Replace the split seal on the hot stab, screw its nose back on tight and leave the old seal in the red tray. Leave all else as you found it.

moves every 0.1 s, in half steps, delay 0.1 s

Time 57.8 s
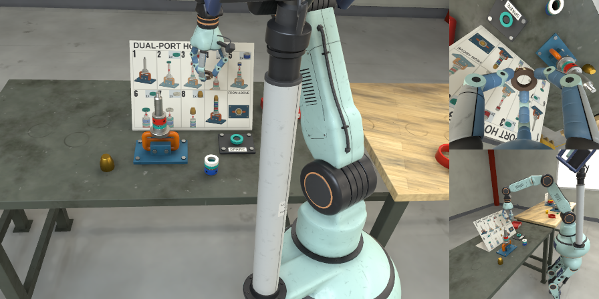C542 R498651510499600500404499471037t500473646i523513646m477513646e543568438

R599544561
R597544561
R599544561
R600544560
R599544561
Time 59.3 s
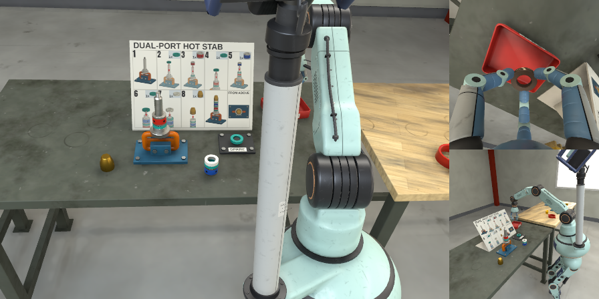C542 R570690555499600499404499474037t500473646i523513646m477513646e568595473

R502532501
R500514500
hold
R498500499
hold
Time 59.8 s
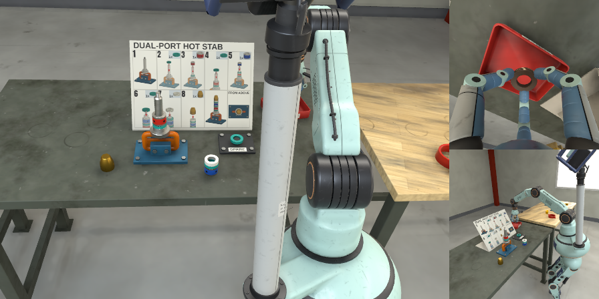C542 R571696555500600500404500474037t500473646i523513646m477513646e568598476

hold
hold
R499508502
R498518506
R498532506
R499544504
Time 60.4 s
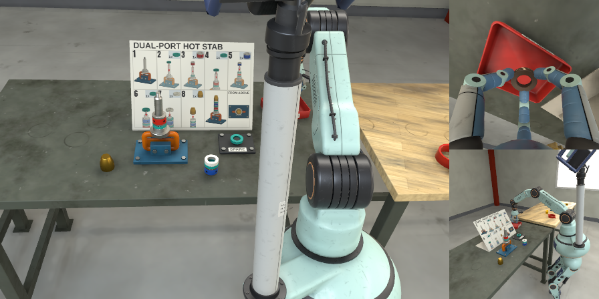C542 R571699556500600500404500474037t500473646i523513646m477513646e568600476

R499544504
R499540502
R500528500
R501518498
R500508500
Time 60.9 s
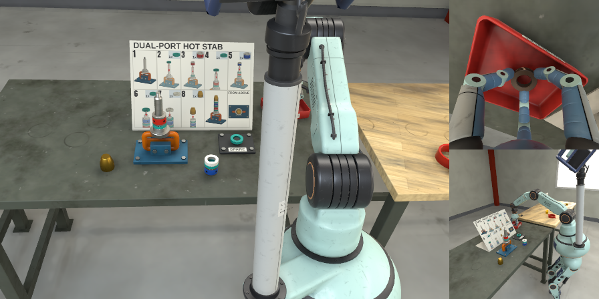C542 R570709556500600500404500474037t500473646i523513646m477513646e568606480

R500502500501502498500
hold
R500500500500500500500
hold
Rt500509497i489494496m511494496
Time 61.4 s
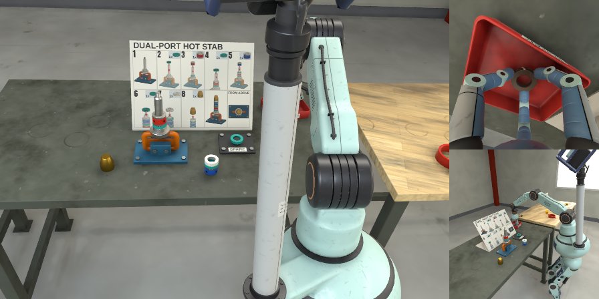C542 R570710556500600500403500474037t500473646i523513646m477513646e568606480

R500498500t500503499i496498499m504498499
Rt500499500i501500500m499500500
R500498500t500497500i503501500m497501500
R500496500t500495500i504502500m496502500
R500486500t500492500i507504500m493504500
R500472500t500494500i505504500m495503500
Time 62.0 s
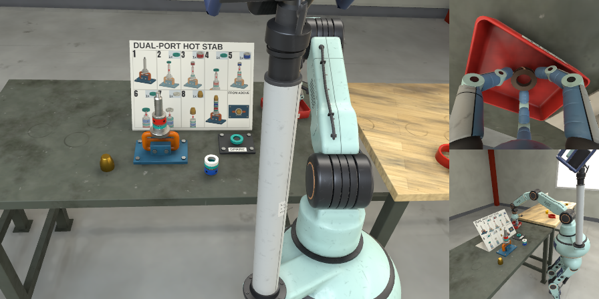C542 R570709556500600500403500474045t500469646i527515646m473515646e568605479

R500448500
R499428498
R488418484
R473420470
R455432448
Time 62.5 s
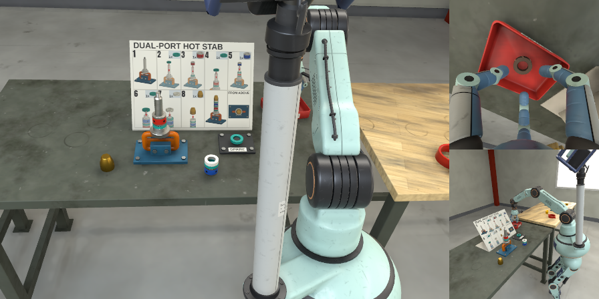C542 R569692554500600501403500474055t500464646i531518646m469517646e567593472

R437448428498498499500
R425458412
R419470406
R415484403498498501500
R415496403
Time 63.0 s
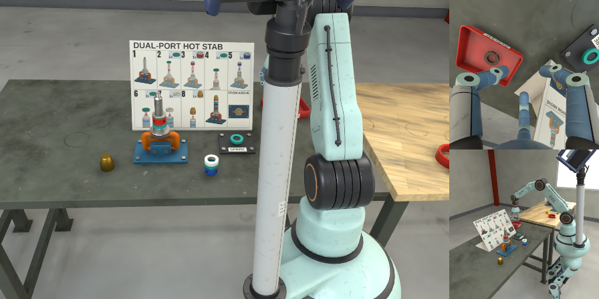C542 R550679532500600501404501473055t500464646i531518646m469517646e558575454

R416508401498498499500
R419520404500498500500
R427534415499498502500
R439544431
R459558453
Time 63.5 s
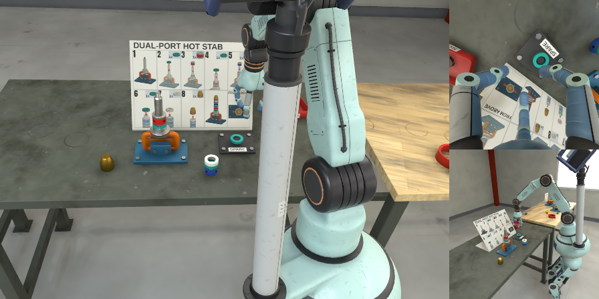C542 R528685507500600501404501472055t500464646i531518646m469517646e550568442

R477566473498498501500
R489552488
R497534497
R501516498
hold
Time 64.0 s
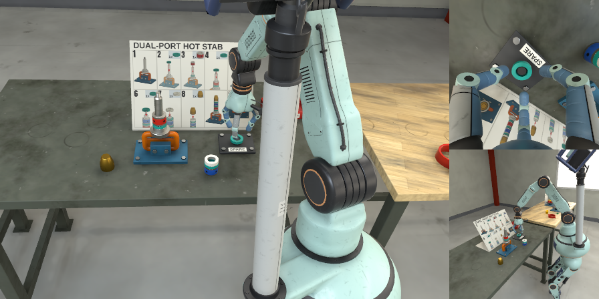C542 R523698502500600500404500471055t500464646i531518646m469517646e547572447

R500500500
hold
R499502502
R499508504
R498516506
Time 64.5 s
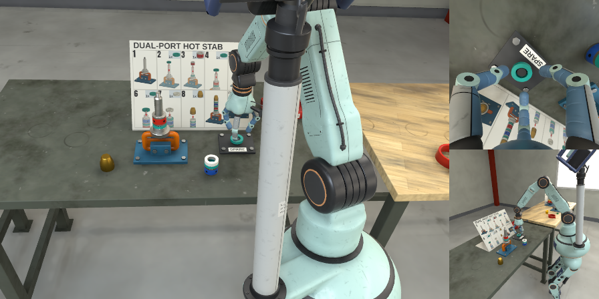C542 R523698502500600500404500471055t500464646i531518646m469517646e547572447

R498528508
R500538508
R501534504
R500522500
hold
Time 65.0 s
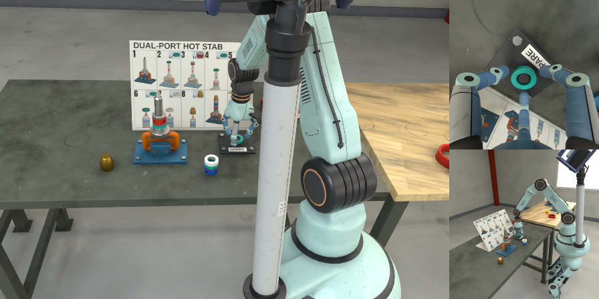C542 R523706503500600500404500471055t500464646i531518646m469517646e545576452

R500502500
hold
hold
Rt500505500i496497500m504498500
Rt500511500i491494500m510495500
Rt500511500i491494500m510495500
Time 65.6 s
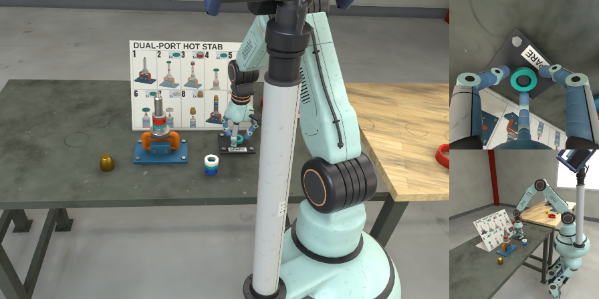C542 R523707503500600500404500471051t500467646i529517646m471517646e545577453

Rt500501500i498499500m502499500
Rt500505498i492495497m508495497
Rt500511495i485491493m515491493
R500498500t500515494i482490491m518489491
R500488500m517490492
R498474499i483491492
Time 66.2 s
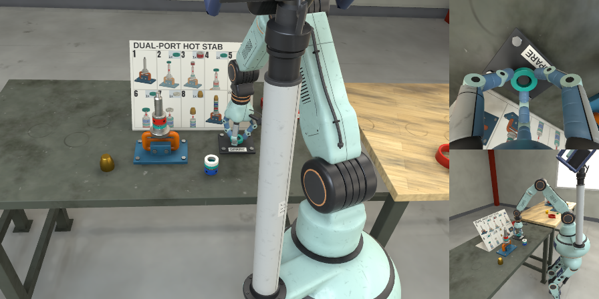C542 R523706503500600500404500471037t500473646i523513645m477513646e545576452

R496452499
R492432498
R479414494
R463408490
R449408488501500498500
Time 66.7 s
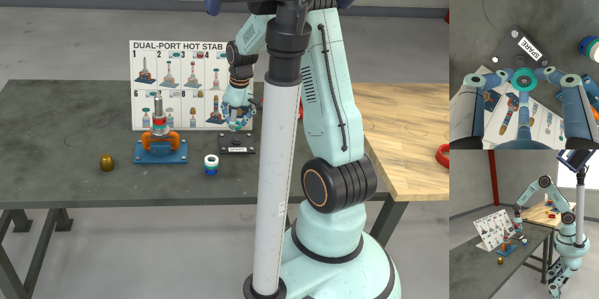C542 R520689502500600500404500471036t500473646i523513645m477513646e547570444

R442414486
R439416487
R437414486
R438416484
R438418484
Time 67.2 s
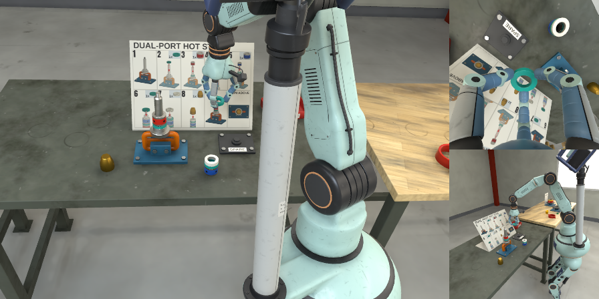C542 R503665498501600501404501471036t500473646i523513645m477513646e547564434

R430424484i484490493m517491492
R420436481
R410452479
R405468477
R405484477
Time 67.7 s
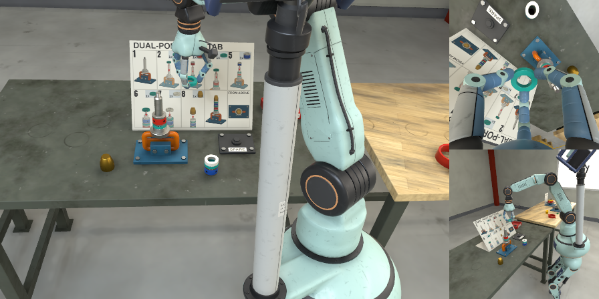C542 R479646492501600500404501471037t500474646i523513646m477513646e539566432

R407498478
R428514484
R449526488
R475528493
R490526497
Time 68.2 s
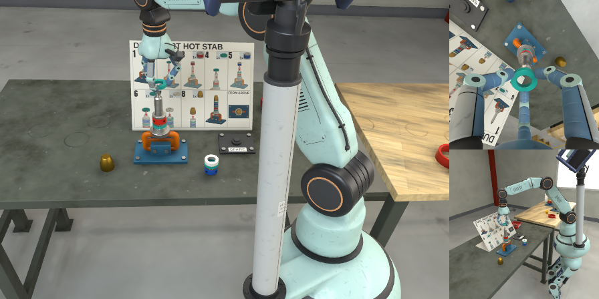C542 R462650488501600500404501471037t500474646i523513646m478513646e528572434

R498514499
hold
hold
R499508502
R501518502
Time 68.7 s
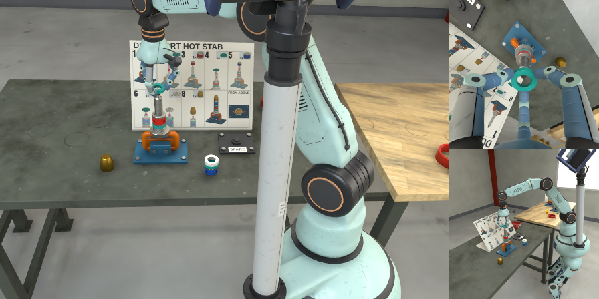C542 R462653488500600500404500471037t500474646i523513646m478513646e528573435

R502524501
R500528500
R500534500
R500538500
R500544500
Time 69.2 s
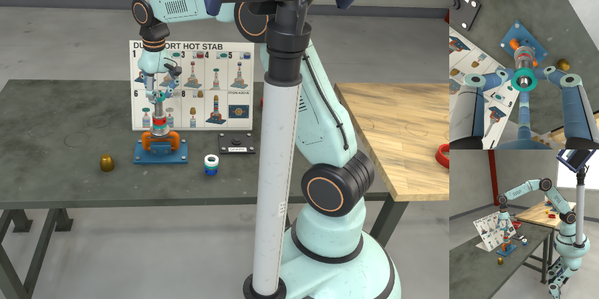C542 R462661488500600500404500471037t500474646i523513646m478513646e526574436

R500546500
R500546500
R500540500
R500528500
R500518500
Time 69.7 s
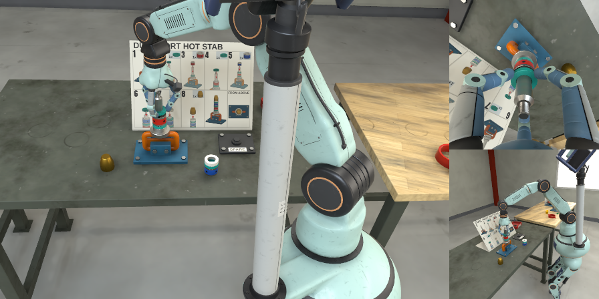C542 R462672488501600500404500471037t500474646i523513646m478513646e525576438

hold
Rm516489492
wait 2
Rt500507498i491495497m508495497
R500500500t500501500i500500501m501500500
R500498500t500498500i502501500m498501500
R500496500t500496500i503502500m497502500
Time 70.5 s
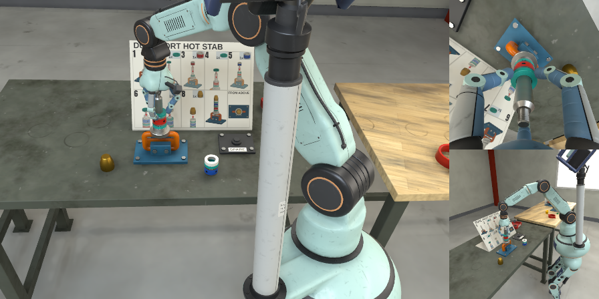C542 R462673488500600500404500471039t500472646i524513646m476514646e524577438

R500488500t500492500i507504500m493504500
R500474500t500492500i507504500m493504500
R500452500t500495500
R500432500i502502500
R500418500
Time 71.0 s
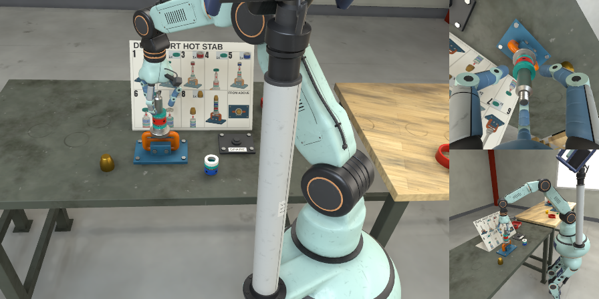C542 R462665488500600500404500471056t500463646i532518646m469518646e526575437

R502414499m499500501
R510430494
R524450488
R545470480
R567488469
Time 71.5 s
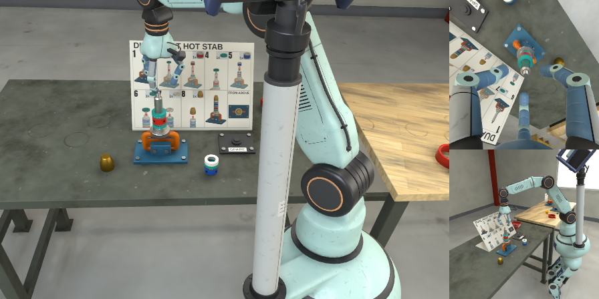C542 R466646486500600500404500471057t500463646i532518646m468518647e531570433

R586506460
R596522455
R592548455
R579572462
R565594469
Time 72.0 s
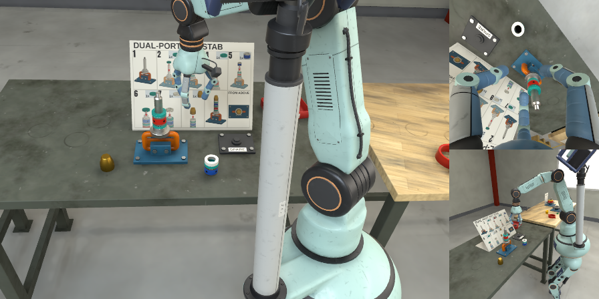C542 R489654475500600500404500471057t500463646i532518646m468518647e547559421

R553606475
R543610479
R536604483500500500500
R524594488
R512578495
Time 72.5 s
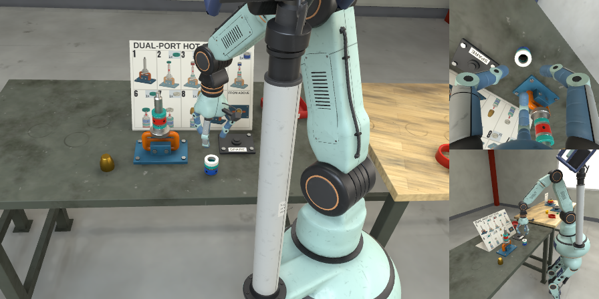C542 R502685469500600500404500471057t500463646i532518646m468518647e546561425

R504554499
R501534498
R500516500
R500504500
hold
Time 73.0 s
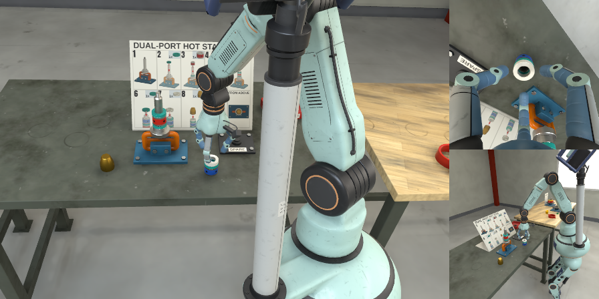C542 R503693469500600500404500471057t500463646i532518646m468518647e542564429

hold
R500508500
R501520498
R500534500
R500546500
R500552500
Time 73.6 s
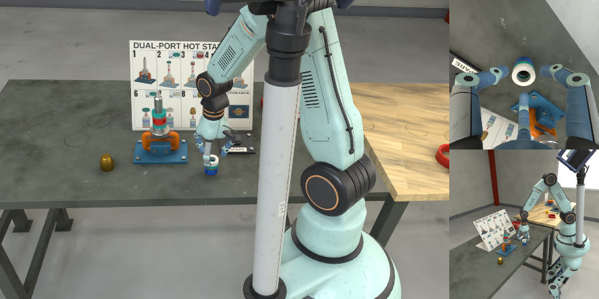C542 R503699469500600500404500471057t500463646i532518646m468518647e540565431

R500550500
R500538500
R500524500
R500512500
hold
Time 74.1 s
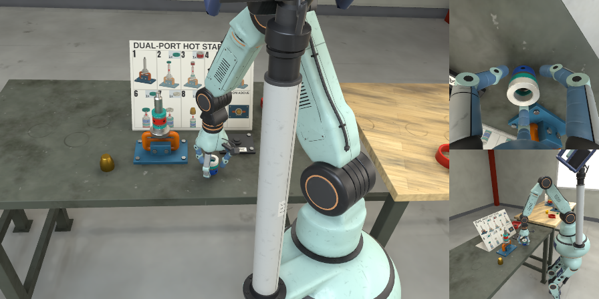C542 R503709469500600500404500471057t500463646i532518646m468518647e534571438

hold
hold
Rt500511501i490494501m511494500
hold
Rt500511500i490494500m510495500
Rt500507497i491495496m510495496
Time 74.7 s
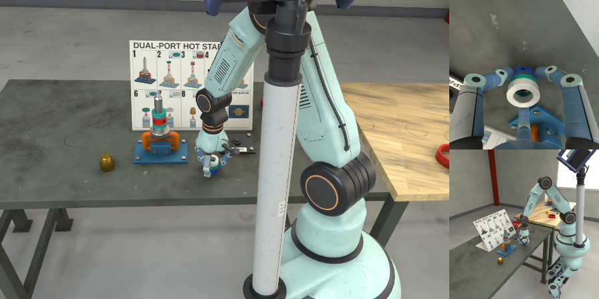C542 R503709469500600500404500471038t500473647i523513647m477513647e534571438

Rt500513494i484490491m517490491
Rt500514493i482489490m519489490
R500494500t500517492i479488488m521487488
R500482500t500521491i475486486m525485485
R500464500t500522490i473485484m527484483
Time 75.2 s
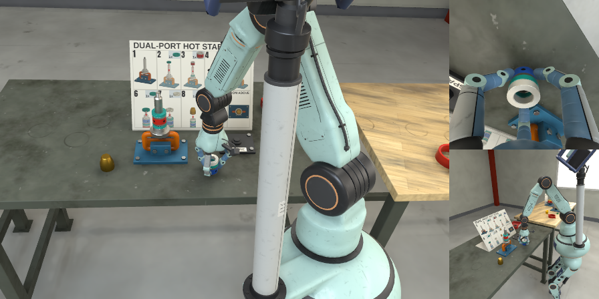C542 R503709469500600500404500471035t500474646i522512646m478512646e534571438

R498444499t500523489i473484483m528484482
R495422503t500522489
R488408505
R481400507
R476400512
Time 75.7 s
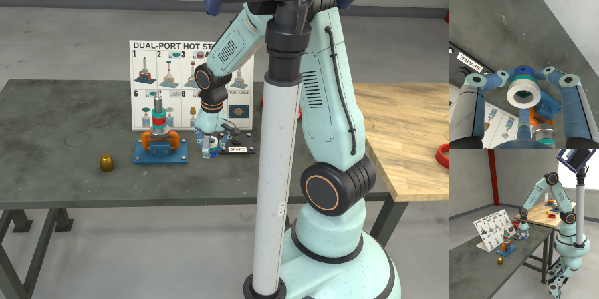C542 R500686470500600500404500471034t500475646i522512646m479513646e544562427

R473402513
R471402515
R471402515t500523489i472484483m528482482
R471402515
R464408517
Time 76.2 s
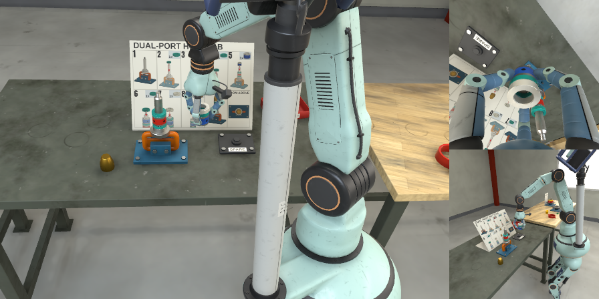C542 R493662473500600500404500471034t500475646i522513646m479512646e549559421

R452416524
R437432532
R421454538
R416476539
R418490539
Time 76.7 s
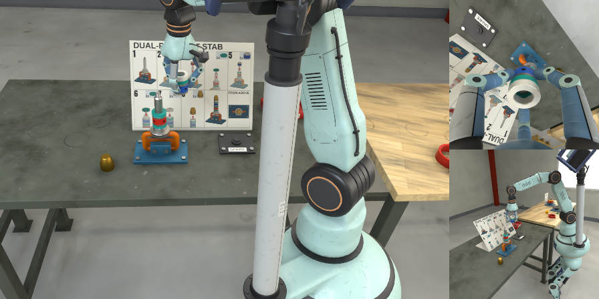C542 R477643481500600500404500471034t500475646i522513646m478512646e543562424

R428504534
R447520525
R468528516
R488526507
R496518501
